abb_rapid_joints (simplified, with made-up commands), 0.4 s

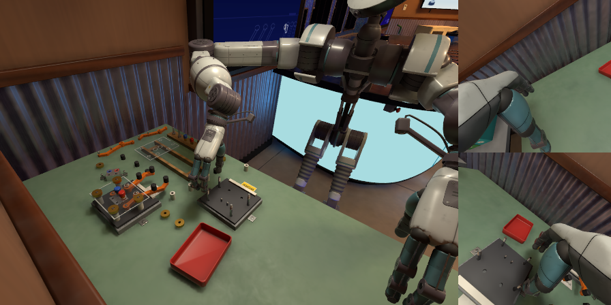R joints 106 65 -92 117 53 -60 59, 708 -270 111, 1 2 -100, 100 7 2, 85, tips 21 7 153, 33 110 155, 9 113 155. L joints 84 40 -42 102 46 -93 39, 810 219 241, 1 -1 -100, -100 0 -1, 119, tips 21 14 152, 30 -130 154, 6 -130 154. Torso joints 481. Base. Camera 1167 80 600, -70 -43 -56, -55 84 4
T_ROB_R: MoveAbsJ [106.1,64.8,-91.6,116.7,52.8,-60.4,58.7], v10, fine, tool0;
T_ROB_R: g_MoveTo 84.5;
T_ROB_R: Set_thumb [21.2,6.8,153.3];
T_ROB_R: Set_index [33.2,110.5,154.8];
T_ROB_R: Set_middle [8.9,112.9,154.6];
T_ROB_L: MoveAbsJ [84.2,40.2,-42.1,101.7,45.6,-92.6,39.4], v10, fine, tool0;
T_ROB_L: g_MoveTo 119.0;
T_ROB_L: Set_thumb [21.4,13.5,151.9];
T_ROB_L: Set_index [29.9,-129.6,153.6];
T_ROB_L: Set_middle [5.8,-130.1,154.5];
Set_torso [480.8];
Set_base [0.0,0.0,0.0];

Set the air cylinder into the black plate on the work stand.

T_ROB_R: MoveAbsJ [105.9,70.5,-90.5,103.7,74.5,-47.4,21.3], v300, fine, tool0;
T_ROB_R: g_MoveTo 55.4;
T_ROB_R: Set_thumb [21.4,19.7,153.3];
T_ROB_R: Set_index [33.2,96.8,154.8];
T_ROB_R: Set_middle [8.9,97.4,154.6];
T_ROB_L: MoveAbsJ [84.2,40.2,-42.2,101.6,45.6,-92.6,39.4], v10, fine, tool0;
